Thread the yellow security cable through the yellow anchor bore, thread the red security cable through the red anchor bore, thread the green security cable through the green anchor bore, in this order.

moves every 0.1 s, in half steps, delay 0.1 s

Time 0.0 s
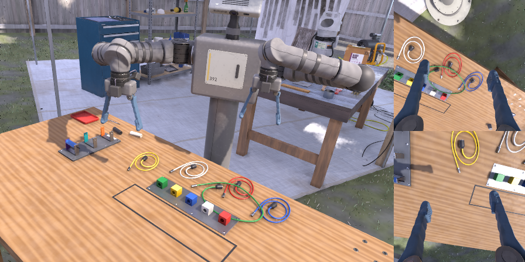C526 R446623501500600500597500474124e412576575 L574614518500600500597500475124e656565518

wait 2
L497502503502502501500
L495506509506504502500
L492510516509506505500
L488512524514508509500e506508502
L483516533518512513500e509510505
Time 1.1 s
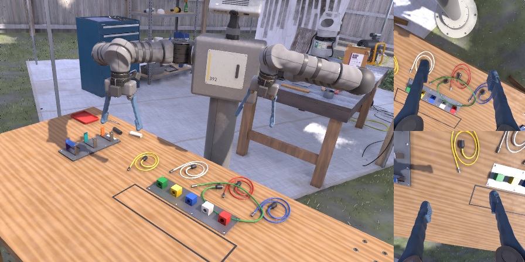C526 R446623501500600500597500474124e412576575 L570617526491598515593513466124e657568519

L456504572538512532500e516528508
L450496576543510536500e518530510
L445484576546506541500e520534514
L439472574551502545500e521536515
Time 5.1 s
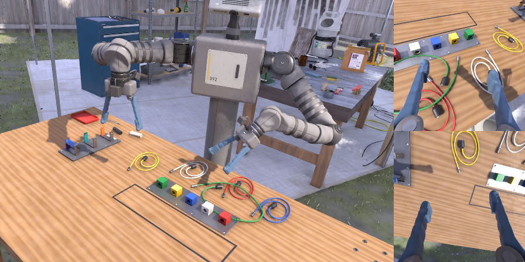C526 R446623501500600500597500474124e412576575 L536652499428564472464500593124e658634544

hold
hold
L498520499500500500460
L496540499500500500460
L493558499500500500460
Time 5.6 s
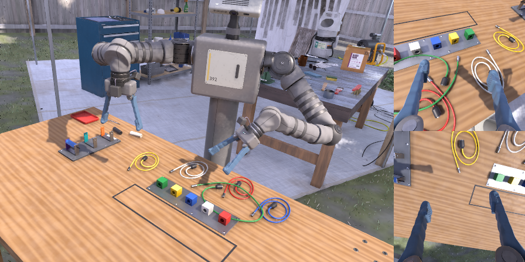C526 R446623501500600500597500474124e412576575 L536654498428564472464500593124e658635545

L491562498
L493560496500500500460e488528524
L494552498500500500460
L497536497500500500460
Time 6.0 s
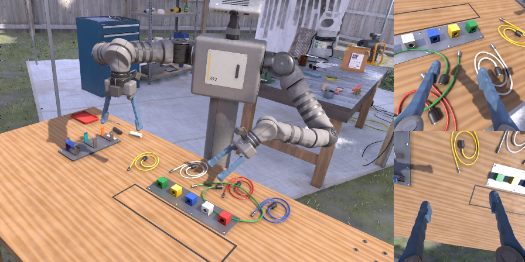C526 R446623501500600500597500474124e412576575 L534664498428564473464500593065e656639549

L498518499500500500460
L500506500500500500473
hold
hold
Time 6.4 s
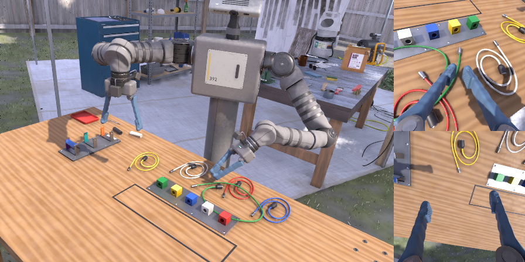C526 R446623501500600500597500474124e412576575 L534667498428564473464500593014e656640550

hold
L484502492500498500500
L467506486
L451510480500496500500
L448512478
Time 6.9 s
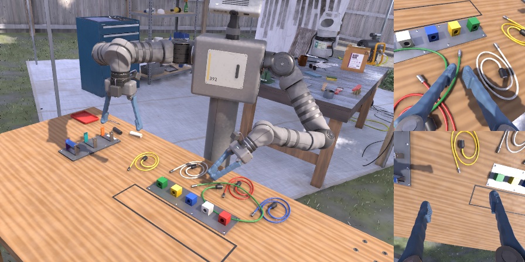C526 R446623501500600500597500474124e412576575 L530668496429564472463500593014e651643548

L450516479
L457520480500498500500e451524493
L472524487
L484524494
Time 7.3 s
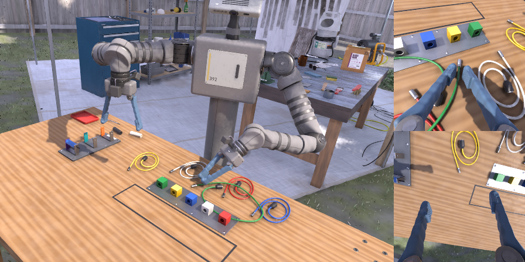C526 R446623501500600500597500474124e412576575 L522671493429564471462500593014e642646546

L494518498
hold
hold
L500500500500500500486
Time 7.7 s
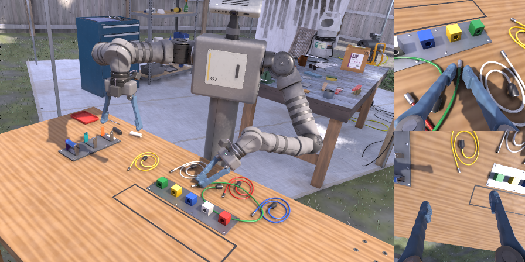C526 R446623501500600500597500474124e412576575 L521673492429564471462500593014e642647547

hold
hold
hold
hold
hold
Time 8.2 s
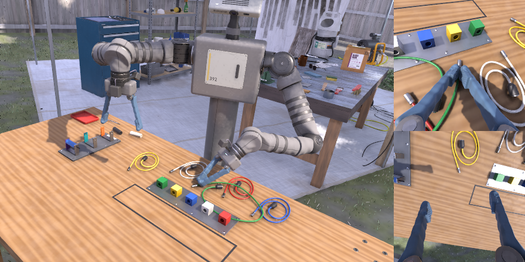C526 R446623501500600500597500474124e412576575 L521673492429564471462500593001e642647546

hold
hold
hold
hold
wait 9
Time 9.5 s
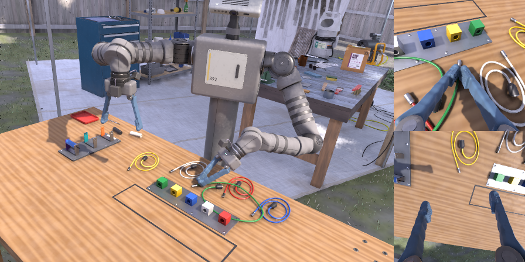C526 R446623501500600500597500474124e412576575 L521673492429564471462500593000e642647546

L500480500
L500460500
L501434498500498500500
L503420497501496498500e494480469
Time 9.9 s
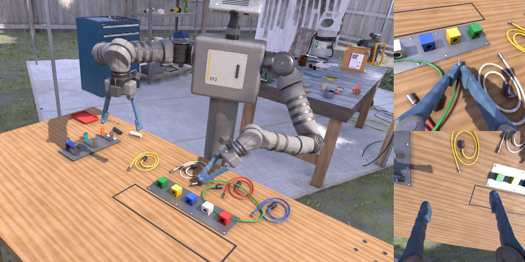C526 R446623501500600500597500474124e412576575 L521668492429564471462500592000e642645544

L505406497501492498500
L508396494500488497500
L509390492501486496500
L510388491501484496500e482454441
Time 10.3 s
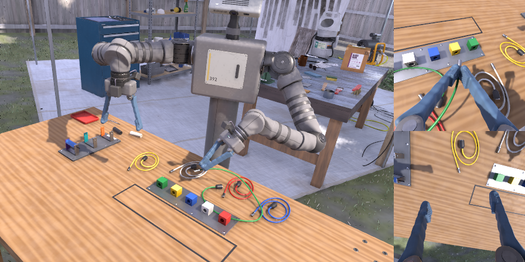C526 R446623501500600500597500474124e412576575 L522653492431565467457500590000e641642539

L510388491503484497500e476450438
L512388492503484497500e476444438
L510392491503484497500
L509396492503486497500
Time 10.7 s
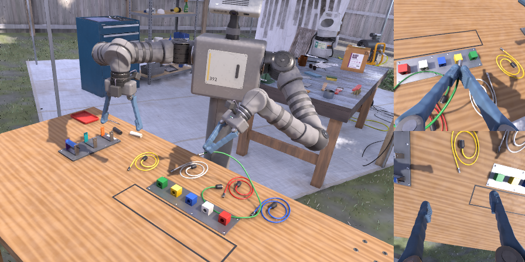C526 R446623501500600500597500474124e412576575 L524631490437567461448500585000e636631526

L508414494503488497500
L507436495
L504464498501496498500
hold
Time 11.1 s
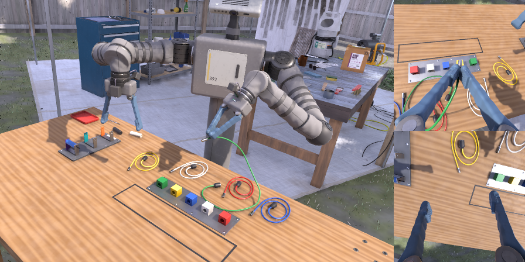C526 R446623501500600500597500474124e412576575 L526619489440568458443500582000e634621519

hold
hold
hold
hold
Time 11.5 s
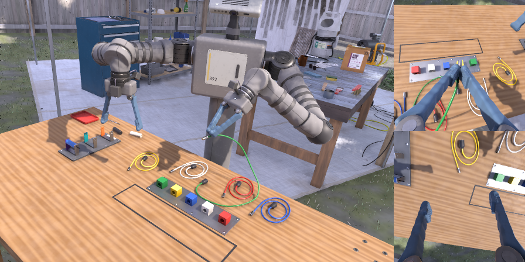C526 R446623501500600500597500474124e412576575 L526618489440568458443500582000e634621518

hold
hold
R501510508496476502460 L501478498500498500500e492488491
R503520515493448502460 L501454496e488470480
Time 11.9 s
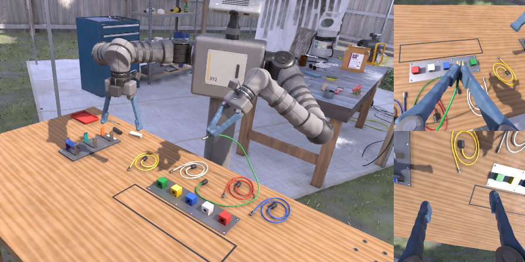C526 R446623501500600499597500477124e412577576 L526618489440568458443500582000e634620518

R505534528489414507460 L502418491499496502500e485440464
R506542534487392510500 L503392487499496502500e486416457
R508548538484380513460 L507370485499494502500e484394453
R506550539484376516460 L506358484499494502500e483382455
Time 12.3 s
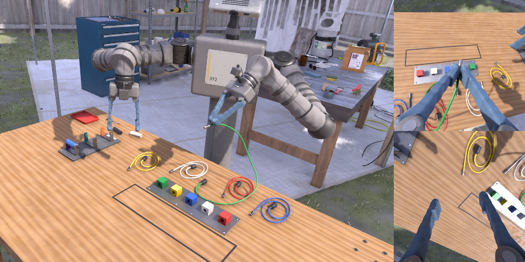C526 R447629506498600492597504526084e410584580 L526604487440567456441500581000e632612513

R506550539486376520460 L506352484499494502500e482376462
R508548540486376523460 L506352484499494502500e482374469
R508548540488376527500 L507352485499494502500e482376477
R508548540489376529460 L507352485499494502500e480378486
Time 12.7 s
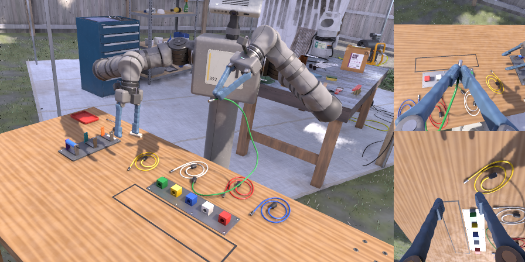C526 R449638513496598480544520587044e407600592 L527575484442567453437500578000e628586506

R508550540488376534470 L508350484499494502500e480382493
R508550540488378537500 L511352478497492503500e480386499
R508550540488378539500 L518356468496492502500e482396506
R506548539488380542500 L529364456496490502500e487408510
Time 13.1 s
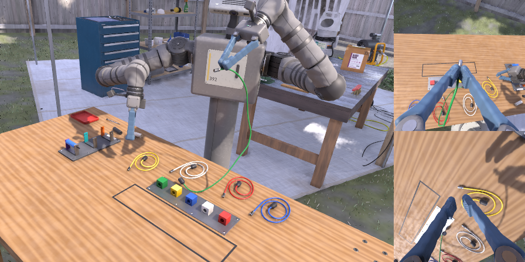C526 R450646520494595470479528594014e406609601 L529553481443566451435500576000e626571505

R508548540489380545500 L543378442497490503500e493426512
R506550539489382548500 L554392428497488503500
R509560536490386549500 L567414413497488503500
R507570529490396549500 L575432404496488502500
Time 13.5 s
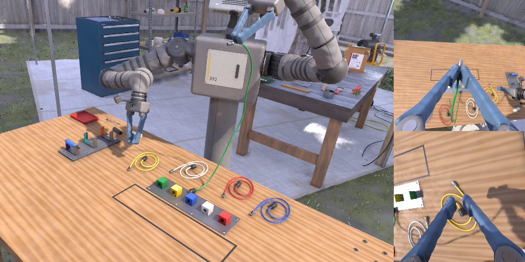C526 R452656527494591459413515546014e406616618 L537530469445564447430500571000e624555507

R504574517492424535500 L581454396496488502500
R502568504495456522500 L585468394496488502500
R500546497 L585482391496486502500
R501524498 L585488391496486502500
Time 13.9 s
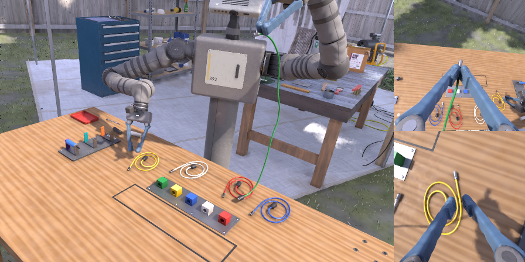C526 R452666529494589454401501514014e407618626 L550524453448563443426500567000e625553508

R500508500 L583490397496488502500
L576492405497488500500
L562492422497490500500
L544494443497492500500
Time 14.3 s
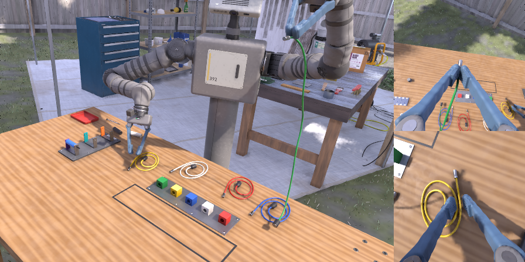C526 R452668529494588454401500513014e407619626 L565522434451562439421499562000e624552508

L527496468
hold
L504500495
hold
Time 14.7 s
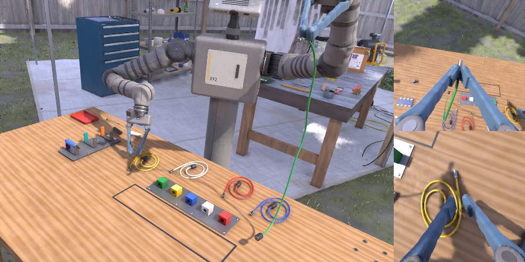C526 R452668529494588454401500513014e407619626 L568521430452562437420500560000e624552508

hold
hold
hold
hold
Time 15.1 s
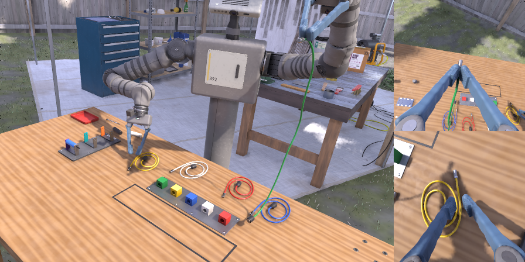C526 R452668529494588454401500513014e407619626 L568522429453562437420500560000e624552508

hold
hold
hold
hold
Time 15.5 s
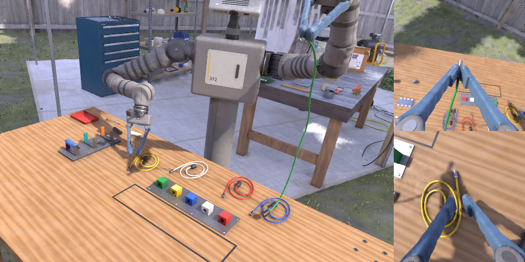C526 R452668529494588454401500513014e407619626 L568522429453562437420500560000e624552508

hold
hold
hold
hold
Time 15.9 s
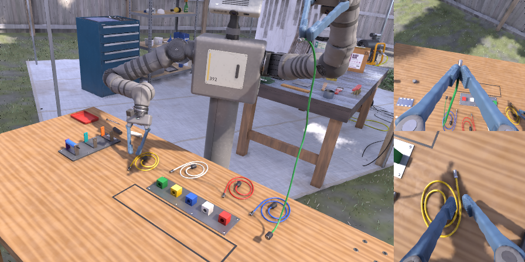C526 R452668529494588454401500513014e407619626 L568522429453562437420500560000e624552508

hold
hold
hold
hold
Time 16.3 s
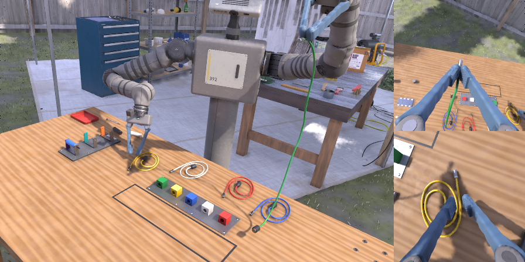C526 R452668529494588454401500513014e407619626 L568522429453562437420500560000e624552508

hold
hold
hold
hold
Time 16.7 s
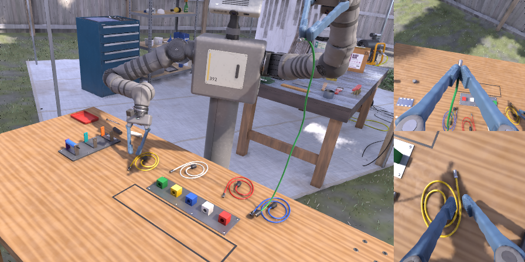C526 R452668529494588454401500513014e407619626 L568522429453562437420500560000e624552508

hold
hold
hold
hold
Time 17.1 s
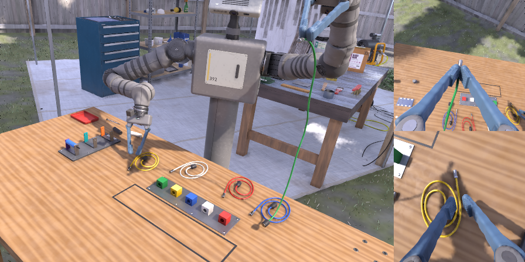C526 R452668529494588454401500513014e407619626 L568522429453562437420500560000e624552508

hold
hold
hold
hold
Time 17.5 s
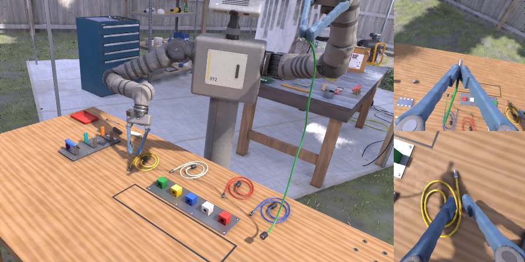C526 R452668529494588454401500513014e407619626 L568522429453562437420500560000e624552508

hold
hold
hold
hold
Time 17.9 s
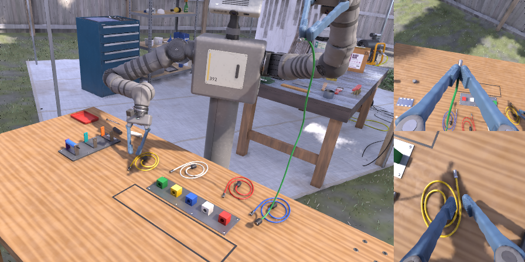C526 R452668529494588454401500513014e407619626 L568522429453562437420500560000e624552508

hold
hold
hold
hold
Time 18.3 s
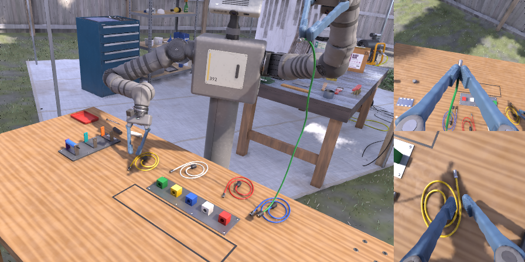C526 R452668529494588454401500513014e407619626 L568522429453562437420500560000e624552508

hold
hold
hold
hold
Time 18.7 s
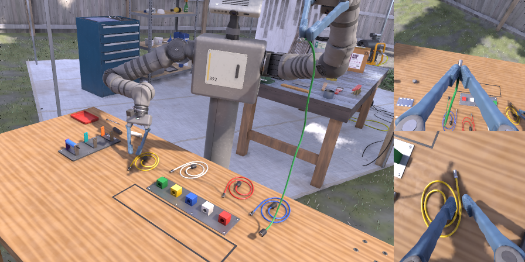C526 R452668529494588454401500513014e407619626 L568522429453562437420500560000e624552508

hold
hold
hold
hold
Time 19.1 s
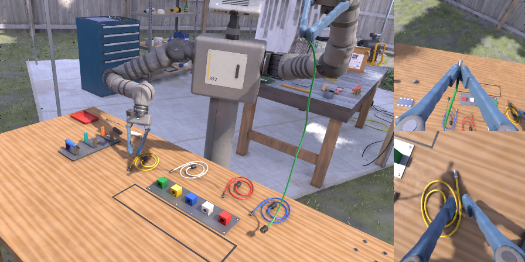C526 R452668529494588454401500513014e407619626 L568522429453562437420500560000e624552508

hold
hold
hold
hold
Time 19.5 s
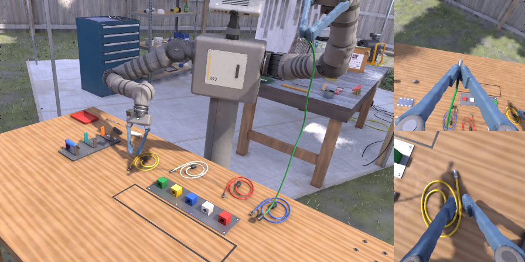C526 R452668529494588454401500513014e407619626 L568522429453562437420500560000e624552508

hold
hold
hold
hold
